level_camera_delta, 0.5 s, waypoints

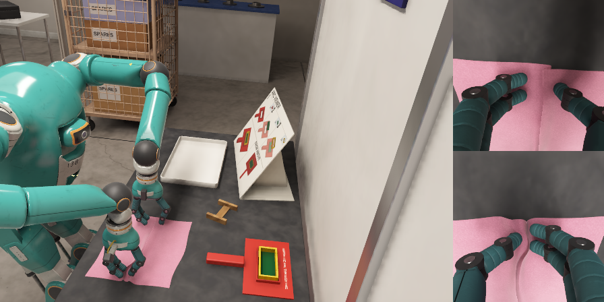R -216 756 669, 1 100 0, -99 1 10, 8, tips 0 -17 146, 12 10 147, -12 8 147. L -192 756 874, -1 100 0, 99 1 -11, 32, tips 0 40 145, 12 -10 146, -12 -9 146. Base. Camera 773, 3 50 87, 100 -6 0

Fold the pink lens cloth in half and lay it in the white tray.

R500506500500500501492t500520491i500485494m500485493 L502505500500500500473t500480496i500514494m500514494 B500500500
